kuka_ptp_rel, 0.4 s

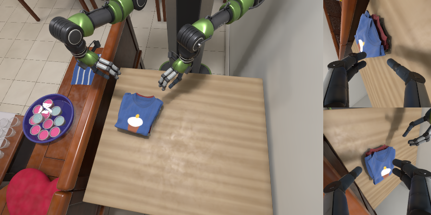R joints 20 -5 115 -5 -109 -104, 410 -270 950, 8 57 -82, 11 81 57, 69, tips 0 -44 145, 12 42 146, -12 42 146. L joints -38 -16 112 0 -88 -4, 391 -28 891, 56 -49 -67, -50 45 -74, 46, tips 0 31 146, 12 -32 147, -12 -32 147. Torso joints 724. Camera 754 80 1559, -35 -15 -92, -20 98 -9

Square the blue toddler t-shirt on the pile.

R: GRIP(69.2)
L: PTP_REL {A1 -6.70, A2 0.60, A3 -3.19, A4 -2.84, A5 3.58, A6 17.46}
L: GRIP(38.0)
L: SET_thumb({thumb_x 0.0, thumb_y -2.7, thumb_z 0.0})
L: SET_index({index_x 0.0, index_y 2.3, index_z -0.1})
L: SET_middle({middle_x 0.0, middle_y 3.7, middle_z 0.0})
